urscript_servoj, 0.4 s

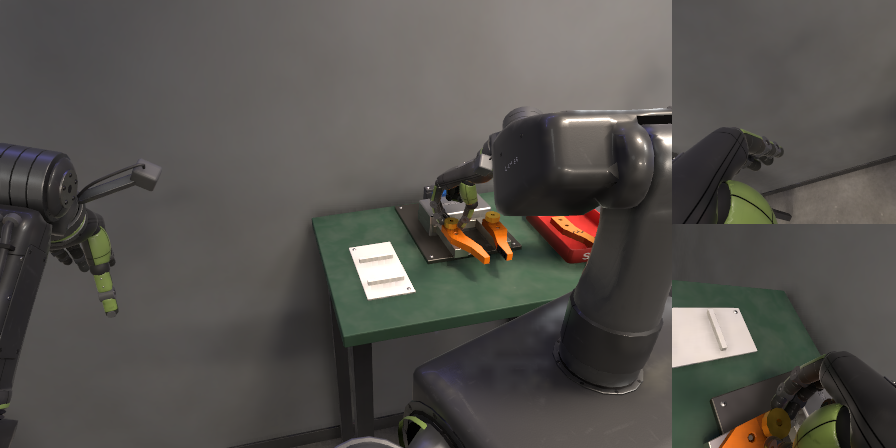R joints 135 61 -121 117 -87 58 -145, 459 -221 77, 0 1 -100, 93 36 0, 21, tips 14 29 124, 24 66 125, 6 65 125, -10 40 65, -21 39 58. L joints 102 71 -60 101 84 -98 28, 450 381 183, 0 0 -100, -100 0 0, 96, tips 15 12 123, 21 -106 124, 4 -106 125, -13 -107 122, -28 -104 102. Torso joints 274. Base. Camera -126 307 545, 77 -36 -52, -46 -89 -6
servoj([2.3646, 1.0640, -2.1109, 2.0443, -1.5173, 1.0078, -2.5282]) # right
rq_move(199) # right
set_thumb([0.014, 0.029, 0.124]) # right
set_index([0.024, 0.066, 0.125]) # right
set_middle([0.006, 0.065, 0.125]) # right
set_ring([-0.010, 0.040, 0.065]) # right
set_little([-0.021, 0.039, 0.058]) # right
servoj([1.7810, 1.2381, -1.0392, 1.7639, 1.4580, -1.7120, 0.4821]) # left
rq_move(0) # left
set_thumb([0.015, 0.012, 0.123]) # left
set_index([0.021, -0.106, 0.124]) # left
set_middle([0.004, -0.106, 0.125]) # left
set_ring([-0.013, -0.107, 0.122]) # left
set_little([-0.028, -0.104, 0.102]) # left
set_torso([0.274])
set_base([0.000, 0.000, 0.0000])

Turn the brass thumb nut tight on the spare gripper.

servoj([2.4127, 0.8602, -2.1538, 2.1029, -1.7172, 1.2974, -1.6606]) # right
rq_move(241) # right
set_thumb([0.018, 0.048, 0.118]) # right
set_index([0.023, 0.057, 0.123]) # right
set_middle([0.006, 0.057, 0.122]) # right
set_ring([-0.010, 0.040, 0.061]) # right
set_little([-0.021, 0.040, 0.055]) # right
servoj([1.7818, 1.2370, -1.0392, 1.7621, 1.4577, -1.7126, 0.4814]) # left
set_base([0.000, 0.000, -0.0001])
